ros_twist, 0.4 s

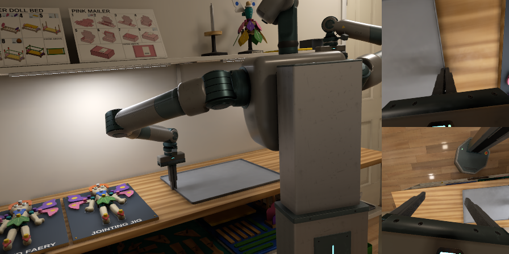R 420 -405 1251, 0 0 -100, 0 100 0, 128. L 552 359 798, -1 0 -100, -25 97 0, 3. Base. Camera -920 519 1356, 97 -18 -18, -19 -98 -8

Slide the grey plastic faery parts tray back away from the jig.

right_twist: {linear: {x: 0.000, y: -0.002, z: -0.001}, angular: {x: 0.00, y: 0.00, z: 0.00}}
right_gripper: {position: 0.128}
left_twist: {linear: {x: 0.070, y: -0.132, z: 0.002}, angular: {x: 0.00, y: 0.00, z: 0.00}}
left_gripper: {position: 0.000}
cmd_vel: {linear: {x: 0.000, y: 0.000}, angular: {z: 0.000}}
